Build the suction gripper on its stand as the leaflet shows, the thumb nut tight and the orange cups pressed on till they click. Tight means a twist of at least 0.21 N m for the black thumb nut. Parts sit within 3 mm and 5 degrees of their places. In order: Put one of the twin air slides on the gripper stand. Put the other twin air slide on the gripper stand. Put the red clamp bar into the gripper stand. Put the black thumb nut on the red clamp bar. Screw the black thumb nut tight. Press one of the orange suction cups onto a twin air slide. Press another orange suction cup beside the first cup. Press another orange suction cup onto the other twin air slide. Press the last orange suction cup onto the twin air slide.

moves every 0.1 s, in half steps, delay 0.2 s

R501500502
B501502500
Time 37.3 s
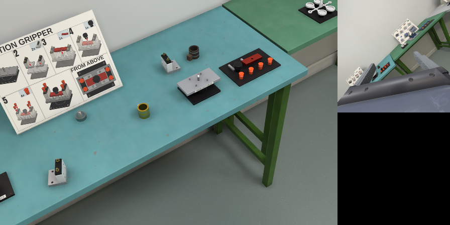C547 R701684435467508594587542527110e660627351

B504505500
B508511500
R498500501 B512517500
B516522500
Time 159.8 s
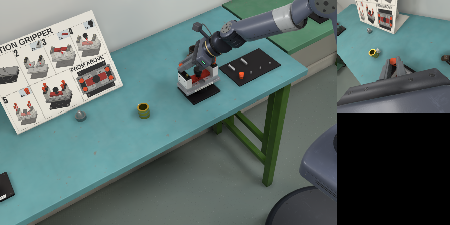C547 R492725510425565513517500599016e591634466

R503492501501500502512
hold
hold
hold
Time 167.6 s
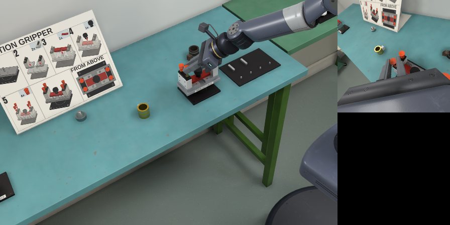C547 R497721502425565514517499598016e597630460

R502508499
R502508499
R503506501
R503506501
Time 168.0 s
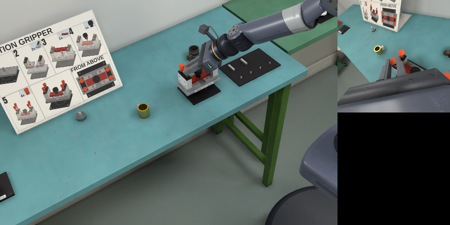C547 R497723502424564514518500598016e596630461

hold
hold
hold
R502506499
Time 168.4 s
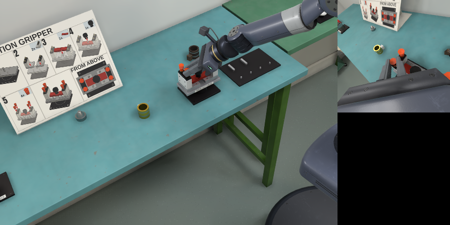C547 R497724502424564513517500598016e595630461

R503512501
R503512501
R503516501
hold
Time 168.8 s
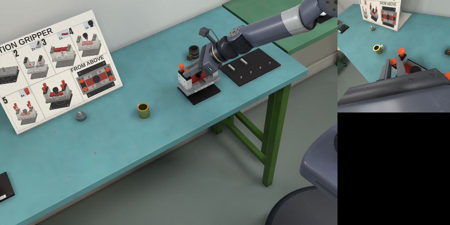C547 R497725502424563514517500598016e595631461

hold
R503506501
R503500501
R503496501
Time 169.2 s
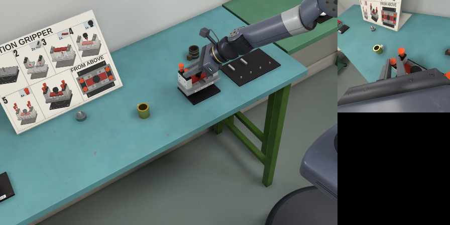C547 R497725502424563514517500598016e595631462

R503492501
hold
hold
R503492501501500502512
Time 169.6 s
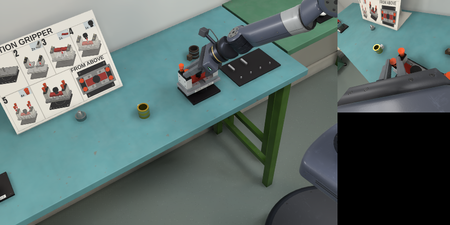C547 R497725502425565513517500598016e595631461

hold
hold
hold
hold
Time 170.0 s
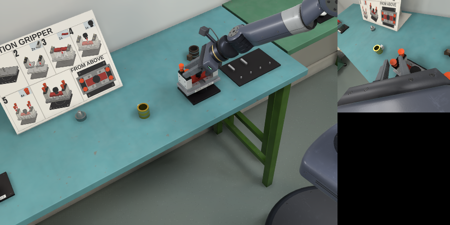C547 R497724502424564514517499598028e595630461

hold
R506476499
R515456494500500500522
R539452483
R561458470
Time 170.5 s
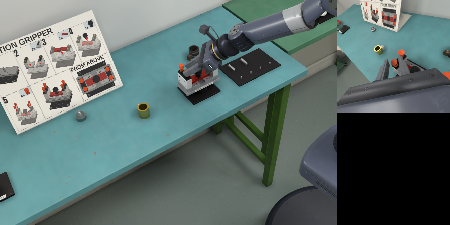C547 R497721502424564514517499598029e596630460

R574462464
R575470465
R561476473
R540484482
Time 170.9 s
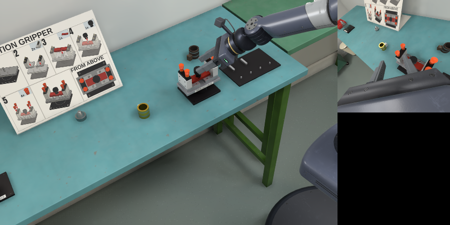C547 R511712496424564514517499598050e609624453

R520492491
hold
hold
hold
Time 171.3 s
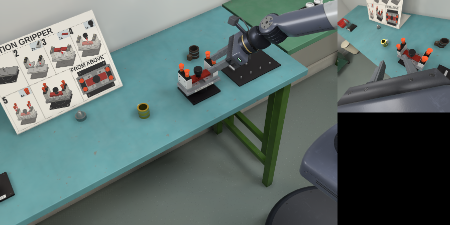C547 R518709492424564514517499598050e619621447

R502500499
hold
hold
hold
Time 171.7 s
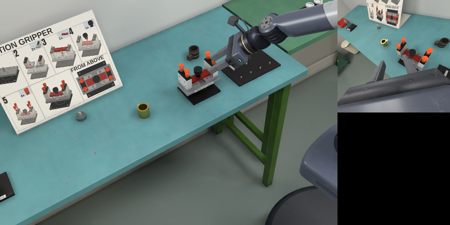C547 R518709492424564514517499598050e619621447

hold
hold
hold
hold
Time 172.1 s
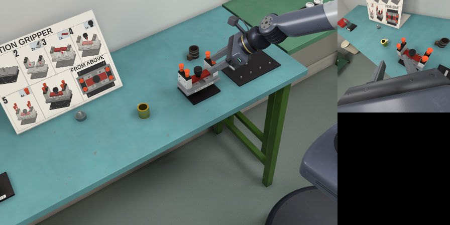C547 R518709492424564514517499598050e619621447

done
